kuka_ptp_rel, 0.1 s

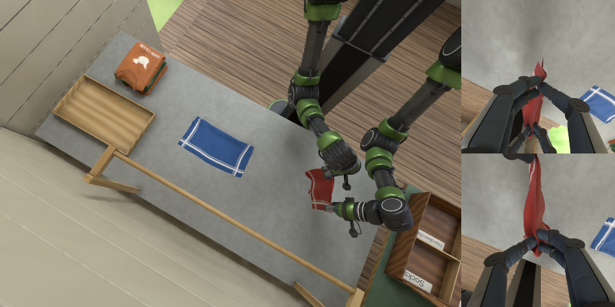R joints -35 25 102 44 -111 115, 467 138 274, 8 8 -99, 51 -86 -3, 0, tips 0 -10 144, 12 5 146, -12 5 145. L joints 5 25 104 39 -110 137, 575 199 274, -10 -3 -99, 50 -86 -3, 0, tips 0 9 145, 12 -3 146, -12 -4 147. Torso joints 716. Base. Camera 805 -167 1157, -23 -8 -97, -50 87 5

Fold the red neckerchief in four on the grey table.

R: PTP_REL {A1 0.05, A2 -0.04, A3 0.07, A4 0.04, A5 -0.03, A6 -0.01}
L: PTP_REL {A1 -0.01, A2 0.06, A3 -0.13, A4 -0.05, A5 0.10, A6 0.40}
SET_base({forward 0.0, left -23.0, turn_left 0.07})
